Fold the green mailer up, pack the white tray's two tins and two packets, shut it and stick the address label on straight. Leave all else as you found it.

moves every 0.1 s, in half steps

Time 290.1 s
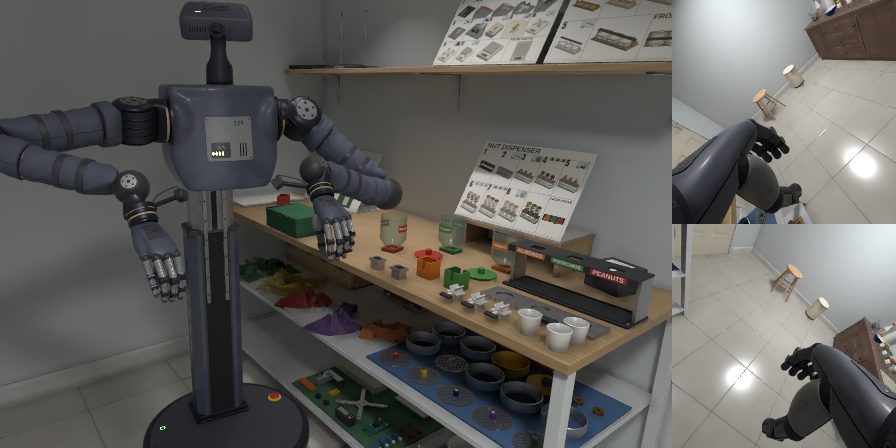C516 R420607491500600500568500427070t515505624i521589625m504589625r488590622l472592608e324538509 L501600529506598484462517591044t515483624i521424625m504424625r488423621l473421609e543581615

B560499481
B556499483
B551499485
B546499486
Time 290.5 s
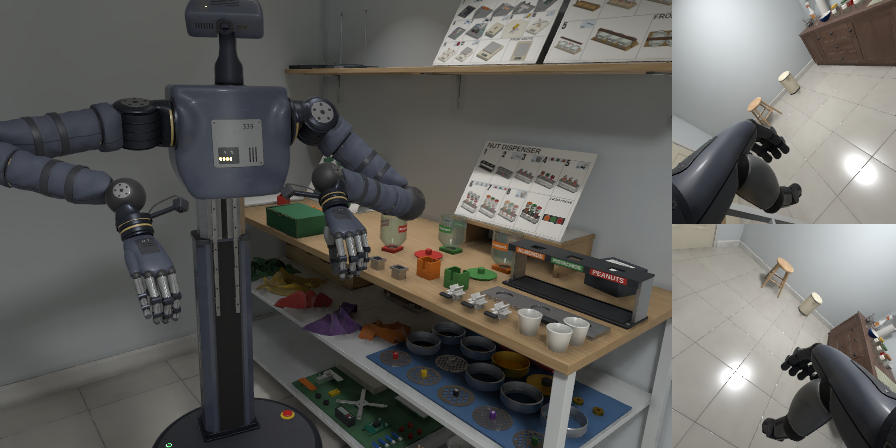C516 R424607468500600500564500423070t515505624i521589625m504589625r488590622l472592608e330538492 L508600502506599484467517593044t515483624i521424625m504424625r488423621l473421609e554581585

B540499488
B534499491
B528499493
B521500495
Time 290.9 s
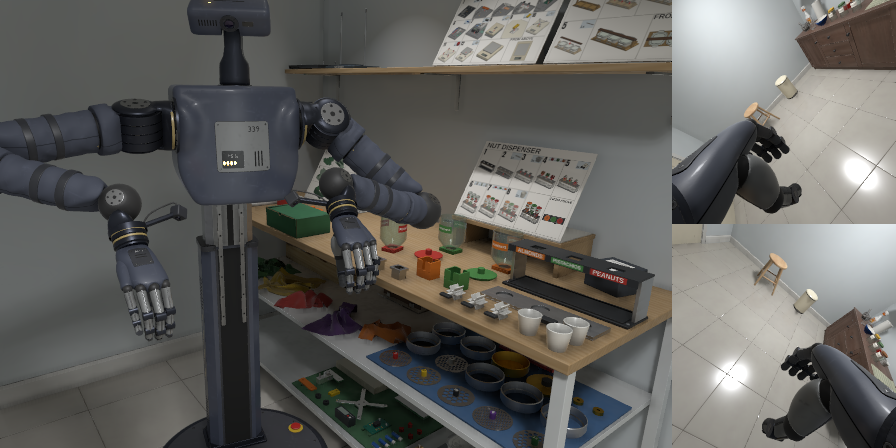C516 R426607454500600500561500421070t515505624i521589625m504589625r488590622l472592608e333538481 L511600485505599484470517594044t515483624i521424625m504424625r488423621l473421609e560581567

R501498503 B513500498
hold
B504500503
B509500512
